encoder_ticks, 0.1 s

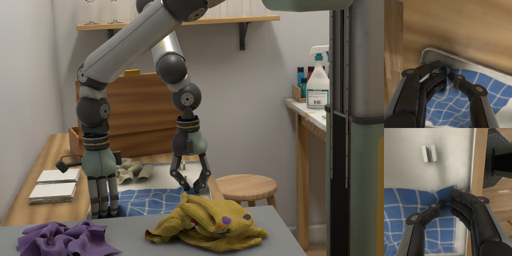R joints 66 8 -121 90 -56 -23 1, 351 -19 22, -1 0 -100, -99 17 1, 8, tips 0 -13 145, 23 12 147, 0 12 147, -23 12 147. L joints 69 2 -121 41 -54 8 -128, 593 106 30, -1 1 -100, 9 -100 -1, 0, tips 0 8 144, 23 -20 147, 0 -9 146, -23 -10 147. Torso joints 877. Base. Camera 665 1471 511, -21 -95 -22, -97 22 -5
2798,2141,673,3073,1416,1781,2058,8,0,-13,145,23,12,147,0,12,147,-23,12,147,2837,2074,669,2511,1435,2144,594,0,0,8,144,23,-20,147,0,-9,146,-23,-10,147,877,0,0,2048

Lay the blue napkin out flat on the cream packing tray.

2793,2145,673,3072,1422,1782,2056,9,0,-14,145,23,12,147,0,12,147,-23,12,147,2838,2074,667,2512,1435,2145,591,0,0,6,143,23,-20,147,0,-5,144,-23,-10,147,877,0,0,2048
